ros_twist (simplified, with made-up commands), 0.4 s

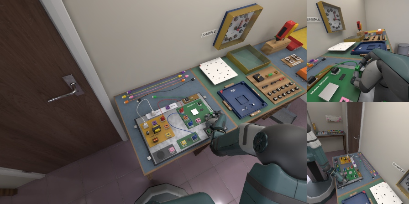R 339 532 17, -14 78 -61, 97 25 9, 2, tips 19 35 106, 18 59 107, 6 45 63. Base. Head 77 58. Camera -45 239 743, 12 51 -85, 98 -22 0

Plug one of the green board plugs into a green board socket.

twist: {linear: {x: -0.002, y: 0.000, z: 0.015}, angular: {x: 0.00, y: 0.00, z: 0.00}}
gripper: {position: 0.008}
thumb: {thumb_x: 0.000, thumb_y: -0.050, thumb_z: 0.023}
index: {index_x: -0.008, index_y: 0.047, index_z: 0.021}
middle: {middle_x: 0.000, middle_y: 0.000, middle_z: 0.000}
cmd_vel: {linear: {x: 0.000, y: 0.000}, angular: {z: 0.000}}
head: {pan: 0.00, tilt: 0.00}
